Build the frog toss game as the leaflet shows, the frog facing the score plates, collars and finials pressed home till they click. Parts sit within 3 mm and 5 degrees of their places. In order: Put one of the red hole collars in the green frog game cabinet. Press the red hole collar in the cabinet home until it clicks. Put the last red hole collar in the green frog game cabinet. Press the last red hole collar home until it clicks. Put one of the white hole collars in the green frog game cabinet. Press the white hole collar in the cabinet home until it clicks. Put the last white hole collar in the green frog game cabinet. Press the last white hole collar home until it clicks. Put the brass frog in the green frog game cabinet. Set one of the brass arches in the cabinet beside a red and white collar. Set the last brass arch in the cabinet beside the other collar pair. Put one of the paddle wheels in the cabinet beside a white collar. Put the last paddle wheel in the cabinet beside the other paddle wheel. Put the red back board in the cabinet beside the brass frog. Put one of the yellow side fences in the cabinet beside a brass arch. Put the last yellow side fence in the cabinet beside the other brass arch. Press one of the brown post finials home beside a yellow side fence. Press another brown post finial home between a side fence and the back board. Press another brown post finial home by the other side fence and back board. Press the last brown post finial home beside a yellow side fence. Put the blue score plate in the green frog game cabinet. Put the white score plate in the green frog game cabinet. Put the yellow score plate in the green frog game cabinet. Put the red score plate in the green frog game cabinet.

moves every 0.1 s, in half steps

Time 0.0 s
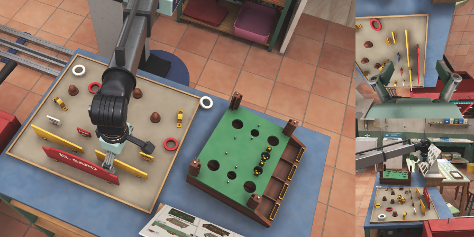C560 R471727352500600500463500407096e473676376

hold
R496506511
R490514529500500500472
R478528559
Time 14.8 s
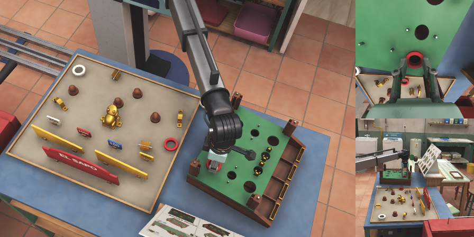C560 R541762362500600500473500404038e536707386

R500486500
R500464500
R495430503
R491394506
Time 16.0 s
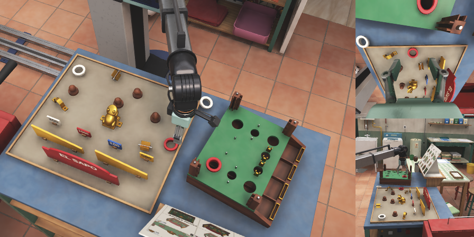C560 R515745381500600500465500406069e512693406

R447626538500504500500
R467610524502504500500
R483586515
R491562506
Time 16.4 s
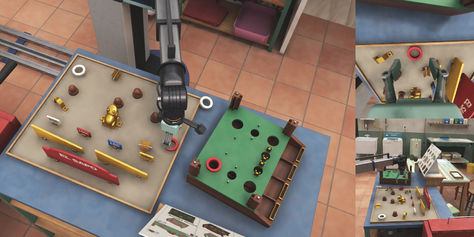C560 R508767386500600500462501407069e506710411

R495542503
R498528500
R500518500
hold
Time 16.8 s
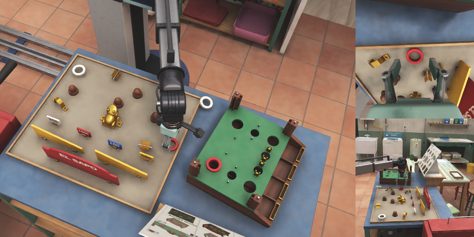C560 R507772387500600500462500407069e505716411

hold
hold
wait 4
R500514500
R500528500
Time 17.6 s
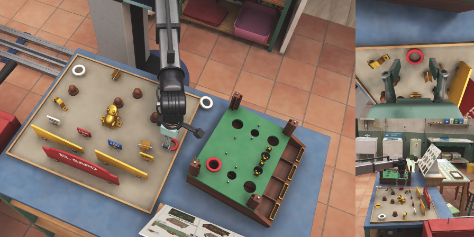C560 R507773387500600500462500407069e505717411

R500534500
R500532500
R500524502
R498518502
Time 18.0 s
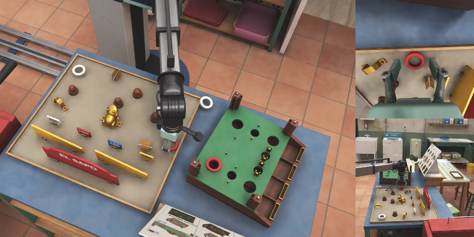C560 R507779387500600500462501407069e505722411

R498510500
hold
hold
R500500500498500500468
hold
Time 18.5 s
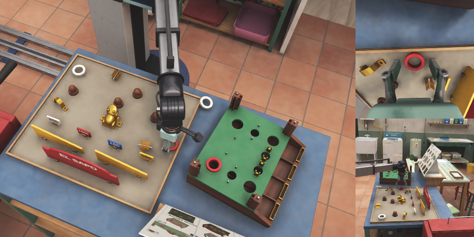C560 R507779387500600500462500407069e505723411

hold
hold
hold
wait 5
R502480500
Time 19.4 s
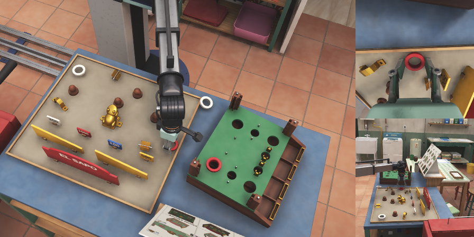C560 R507779387500600500462500407048e505723412

R508454502500502500500
R529422508500506500500
R555402513500512500500
R584400519502518500500
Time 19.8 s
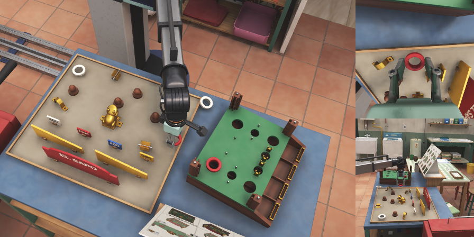C560 R511768388500600499459500409048e509713413

R607406523502522500500
R625420529500524500500
R635432531500526500500
R640444534500528500500
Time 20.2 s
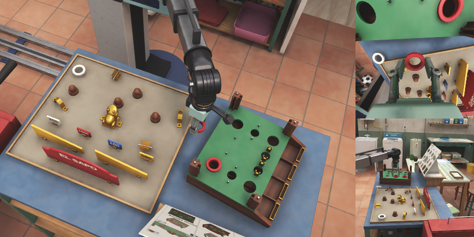C560 R529754392500600500448500414048e527700417

R642458532500530498500
R638484532500530498500
R629514530500526498500
R596540521500520498500
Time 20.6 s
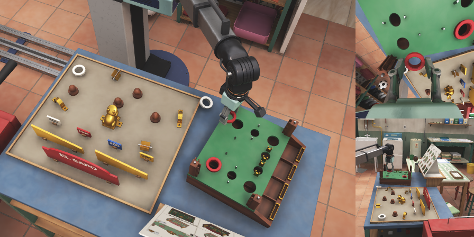C560 R553748398500600500434499425048e548696422

R560554514
R527552505500506500500
R512542502
R504530501
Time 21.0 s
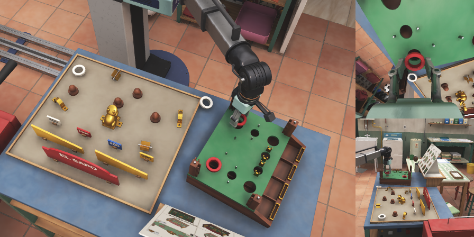C560 R564757400500600500428500430048e555704424

R500522500
hold
hold
hold
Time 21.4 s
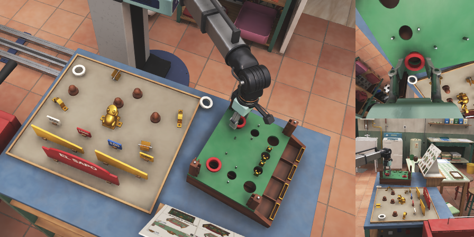C560 R564760400500600500428500430048e555706424

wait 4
R500506500
R502510500
R502514500
R500514502
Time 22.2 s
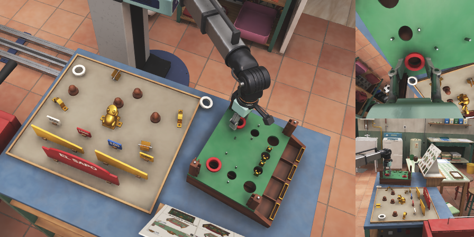C560 R565762400500600500429500430048e555707424

R500516502
R500516500
R500516500
R500516500
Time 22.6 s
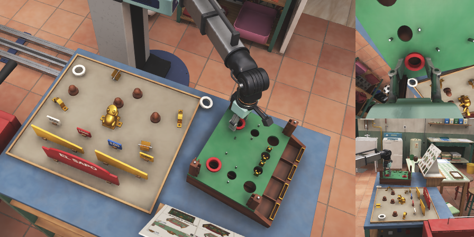C560 R564764400500600499428500430048e555709424

R500522500
R500526500
hold
hold
R502510500
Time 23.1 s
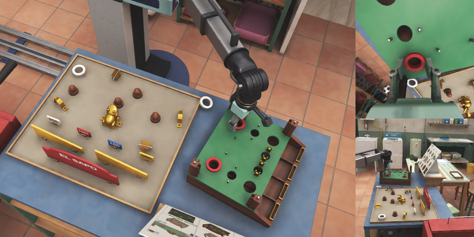C560 R564765401500600500429500430048e555710423

R502500500
R502498500
hold
R500498500
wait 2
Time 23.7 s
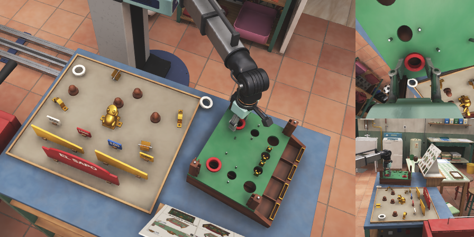C560 R564764401500600500428499430048e555710424

R500500500500500498515
hold
R500494500
R500486498
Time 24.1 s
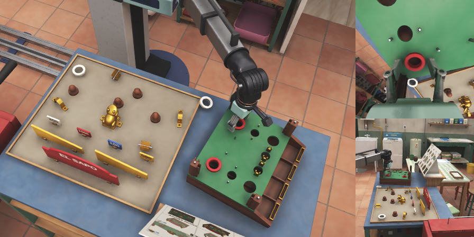C560 R564764401500600500428500430063e555709424

R500478498
R500478500
R500486500
hold
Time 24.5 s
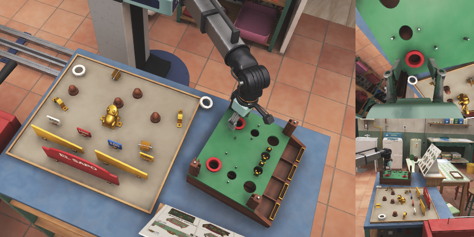C560 R564761400501600500428500430063e555706424

hold
R500500500500500500462
hold
hold
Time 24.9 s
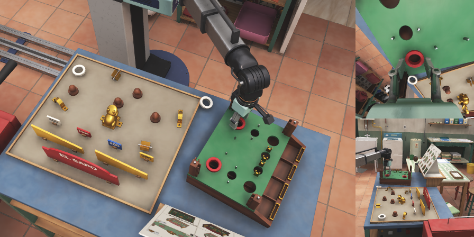C560 R564760400501600500428500430035e555706424

hold
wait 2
R500502500
R500506500
R500510500
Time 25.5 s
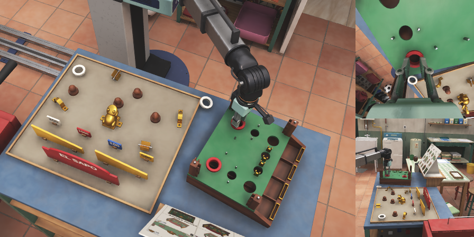C560 R564761400501600500428500430025e555706424

R500510500
R500512500
R500516500
R500522500
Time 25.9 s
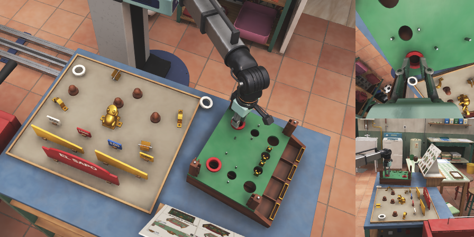C560 R564762400501600499428500430025e555707424

R500530500
R500532500
hold
R500522500502500500497
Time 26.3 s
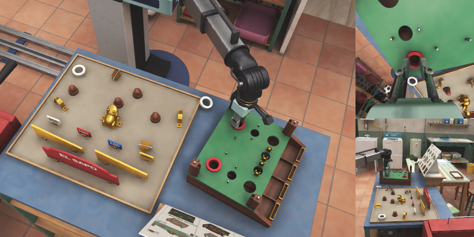C560 R564762400501600499428500430025e555708423

R500508500502500500508
R500502500
R500500500
hold
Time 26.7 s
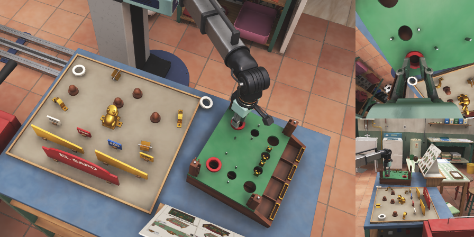C560 R564762400500600500428500430024e555707423

hold
hold
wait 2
R500476500504500501500
R500448502508498502500
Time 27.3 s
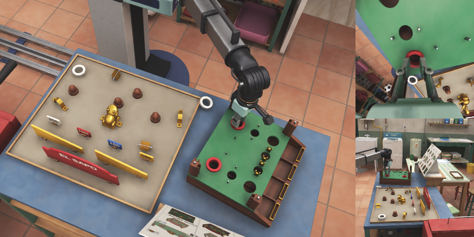C560 R564760400500600501429501430024e555707423

R495406507511494504500
R489376516513486505540
R474368540513468505540
R457382563511448506540
